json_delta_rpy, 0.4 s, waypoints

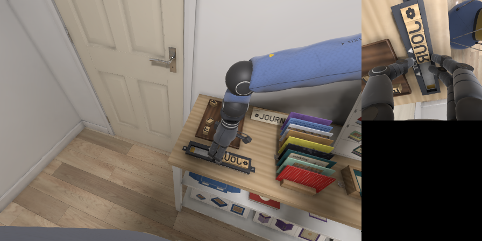R 551 48 50, 0 0 -100, -97 23 0, 39, tips 0 -31 176, 15 32 178, -15 28 177. Base. Camera 129 31 664, 61 29 -73, 43 -90 0

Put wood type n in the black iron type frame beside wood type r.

{"arm": {"position": {"x": 55.3, "y": 9.6, "z": 21.0}, "rotation": {"roll": 0.0, "pitch": -0.7, "yaw": 5.0}, "thumb": {"thumb_x": 0.0, "thumb_y": -0.4, "thumb_z": -0.1}, "index": {"index_x": 0.0, "index_y": -0.9, "index_z": -0.1}, "middle": {"middle_x": 0.0, "middle_y": 2.3, "middle_z": 0.6}}, "base": {"forward": 0.0, "left": -0.1, "turn_left": 0.0}}
